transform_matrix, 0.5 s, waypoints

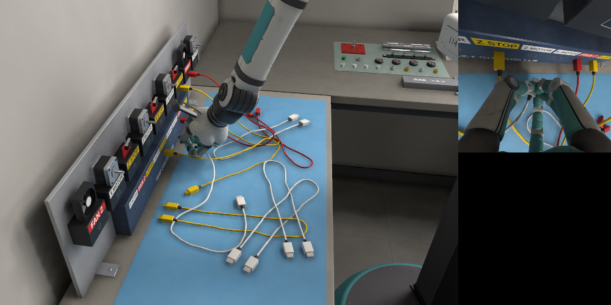R 697 -223 46, 40 -48 -78, -88 -43 -20, 8, tips 0 -9 143, 6 -1 141, 6 9 143, -3 15 144, -11 -11 144. Camera 723 708 688, -10 -80 -59, -99 14 -1
matrix: 0.238 -0.883 0.404 0.697 -0.767 -0.426 -0.480 -0.223 0.596 -0.195 -0.779 0.046; gripper: 0.008; thumb: 0.000 -0.009 0.143; index: 0.006 -0.001 0.141; middle: 0.006 0.009 0.143; ring: -0.003 0.015 0.144; little: -0.011 -0.011 0.144

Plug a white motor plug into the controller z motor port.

matrix: 0.318 -0.811 0.491 0.696 -0.674 -0.558 -0.484 -0.223 0.667 -0.177 -0.724 0.063; gripper: 0.006; thumb: 0.000 0.006 0.132; index: -0.014 0.005 0.125; middle: -0.009 -0.012 0.125; ring: 0.008 -0.011 0.125; little: 0.012 0.005 0.125
